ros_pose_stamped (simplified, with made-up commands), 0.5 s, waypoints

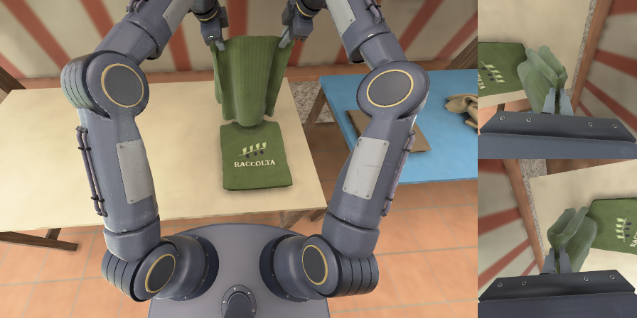R 692 -138 399, 40 26 -88, -90 -7 -43, 7. L 675 62 399, 43 -19 -88, 90 7 43, 8. Base. Camera 43 0 732, 52 0 -86, 1 -100 0
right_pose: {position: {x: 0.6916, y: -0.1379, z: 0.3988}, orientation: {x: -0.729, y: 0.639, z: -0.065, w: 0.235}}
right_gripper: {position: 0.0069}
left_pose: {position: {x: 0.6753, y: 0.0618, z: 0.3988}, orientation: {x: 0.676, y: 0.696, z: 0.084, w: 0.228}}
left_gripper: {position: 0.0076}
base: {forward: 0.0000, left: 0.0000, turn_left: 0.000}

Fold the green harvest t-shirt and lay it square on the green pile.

right_pose: {position: {x: 0.7061, y: -0.1364, z: 0.3955}, orientation: {x: -0.725, y: 0.642, z: -0.088, w: 0.236}}
right_gripper: {position: 0.0047}
left_pose: {position: {x: 0.6903, y: 0.0625, z: 0.3960}, orientation: {x: 0.676, y: 0.692, z: 0.107, w: 0.230}}
left_gripper: {position: 0.0054}
